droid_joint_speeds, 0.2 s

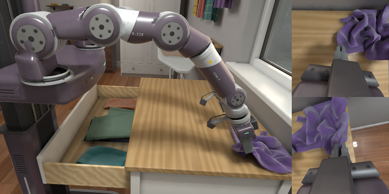R joints -6 79 2 57 -1 15 8, 685 -121 233, 45 5 -89, 0 -100 -5, 11. L joints -11 85 1 48 0 15 -1, 704 69 229, 50 -9 -86, -20 -98 -1, 3. Torso joints 831. Base. Camera 345 -694 680, -3 90 -43, 100 5 3

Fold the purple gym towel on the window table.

[0.01, -0.51, 0.11, 0.48, 0.04, 0.05, -0.05, 0.94, 0.02, -0.60, 0.16, 0.58, 0.08, 0.02, -0.02, 1.00, 0.000, 0.000, 0.000, 0.00]
